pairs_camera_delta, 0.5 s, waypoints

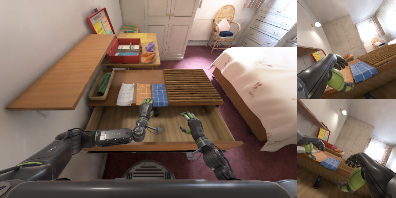R 197 134 586, -32 -7 95, 0 -100 -8, 64, tips 15 8 124, 21 88 126, 4 85 125, -12 86 122, -27 88 109. L 24 54 669, 31 -10 94, 1 99 10, 55, tips 15 -12 124, 21 -82 125, 4 -82 126, -13 -83 122, -27 -85 109. Base. Head 0 50. Camera 1308, 0 -64 -77

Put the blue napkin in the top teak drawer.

R: position x=-54 y=-63 z=+146 rotation rx=+5.1 ry=-4.1 rz=-0.6 grip=-1 thumb thumb_x=+0 thumb_y=+2 thumb_z=+1 index index_x=+0 index_y=+1 index_z=+0 ring ring_x=+0 ring_y=+0 ring_z=+0 little little_x=+0 little_y=+1 little_z=+0 | L: position x=+30 y=+19 z=+67 rotation rx=+4.0 ry=+3.6 rz=+1.1 grip=+7 thumb thumb_x=+0 thumb_y=+3 thumb_z=+0 index index_x=+0 index_y=-3 index_z=+0 middle middle_x=+0 middle_y=-3 middle_z=+0 ring ring_x=+0 ring_y=-3 ring_z=+0 little little_x=+0 little_y=-2 little_z=+0 | head pan=-0.1 tilt=+0.0
